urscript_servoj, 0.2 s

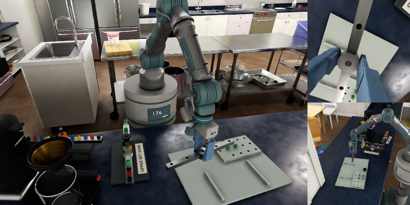R joints 2 39 91 0 49 -99, 634 -25 157, 1 1 -100, -99 -10 -1, 39. Torso joints 316. Base. Camera 1120 -377 720, -81 29 -52, 34 94 -1
servoj([0.0434, 0.6800, 1.5902, 0.0078, 0.8594, -1.7206])
rq_move(145)
set_torso([0.316])
set_base([0.000, 0.000, 0.0000])

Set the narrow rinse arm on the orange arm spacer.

servoj([0.1253, 0.5806, 1.6855, -0.0015, 0.8713, -1.7583])
rq_move(173)
